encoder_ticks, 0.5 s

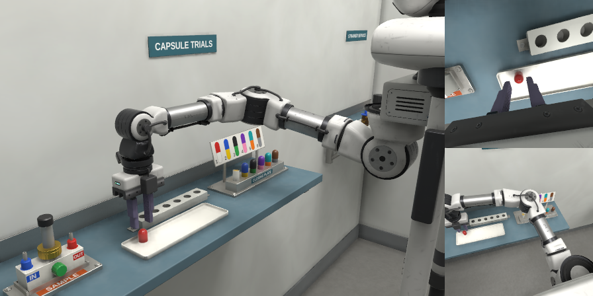R joints -3 102 -92 84 -77 89 -94, 646 410 57, -1 0 -100, 1 -100 0, 31. Torso joints 619. Base. Camera -37 940 484, 61 -74 -29, -77 -64 0
2015,3213,1003,2998,1174,3066,975,31,619,0,0,2048

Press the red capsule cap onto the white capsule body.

2016,3194,982,3014,1149,3040,985,31,619,0,0,2048
